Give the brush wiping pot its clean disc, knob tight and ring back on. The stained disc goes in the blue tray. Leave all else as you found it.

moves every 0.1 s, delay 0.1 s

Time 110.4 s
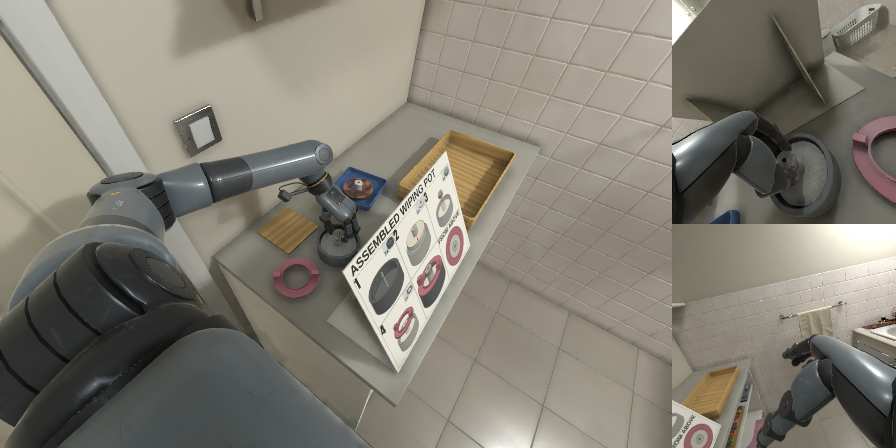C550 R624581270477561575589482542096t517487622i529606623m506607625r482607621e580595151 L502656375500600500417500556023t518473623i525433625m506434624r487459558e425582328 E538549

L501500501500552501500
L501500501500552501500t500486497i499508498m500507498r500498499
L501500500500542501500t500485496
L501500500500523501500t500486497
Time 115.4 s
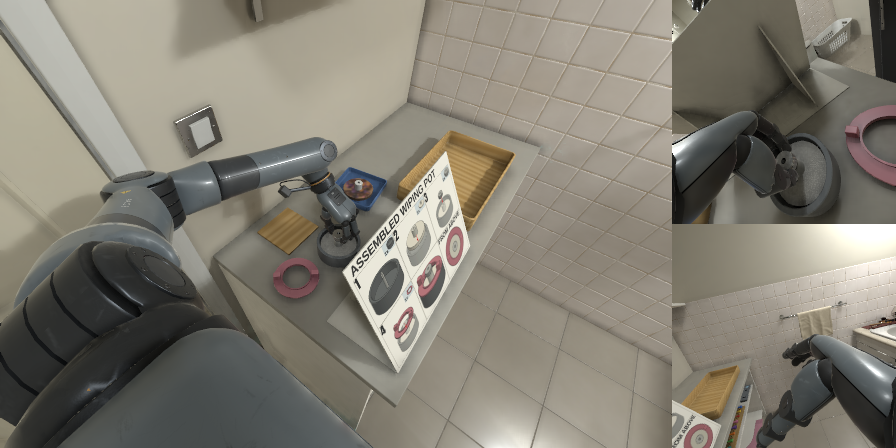C550 R624581270477561575589482542096t517487622i529606623m506607625r482607621e580595151 L501657375500600501426500568024t517473623i525433625m506434624r487459558e431583330 E538549

L501499501500551501500r500499499
L501499501500536501500r500499499
L502499500500517501500t500488497m500506498
Lt500486497i499509498m500507498
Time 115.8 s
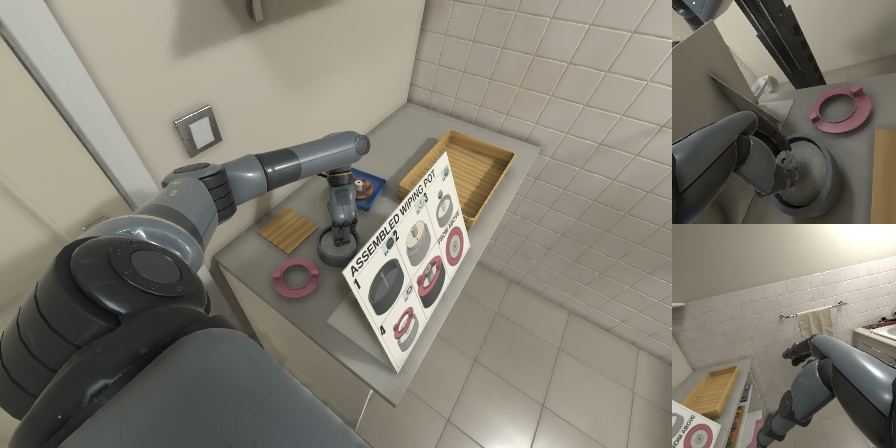C550 R624581270477562575589482542096t517487622i529606623m506607625r482607621e580595151 L501657375500600500488500599024t517473623i525433625m506433624r486457556e449584336 E538549

L501499500t500485496
Lt500487497i499508498m500506498
Lt500494499i500503499m500503499
L502498500t501500500i500499500m500500499
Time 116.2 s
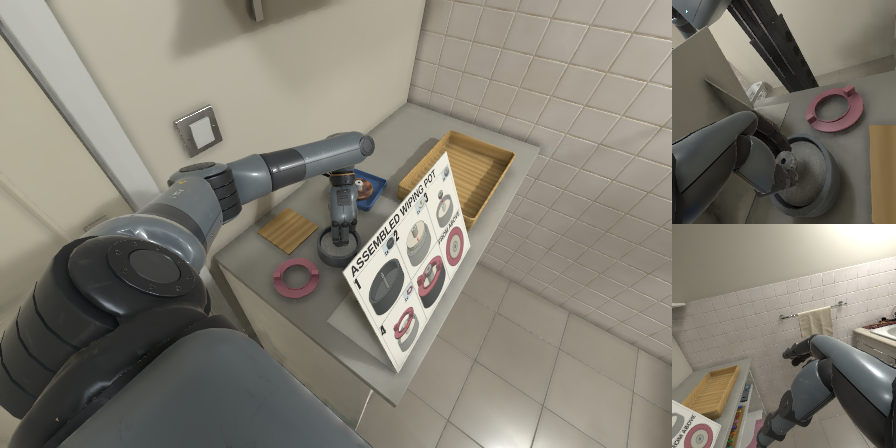C550 R624581270477562575589482542096t517487622i529606623m506607625r482607621e580595151 L502657375500600500489500599024t517473623i525433625m506433624r486457556e449584336 E538549

L502498500500499500500t501501500i500499500m500499500
L501499500500497500500t500502500i500498500m500498500
L500500500500482500500t500502500i500498500m500498500
L500500500500463500500t500504500i500497500m500496500e469498492
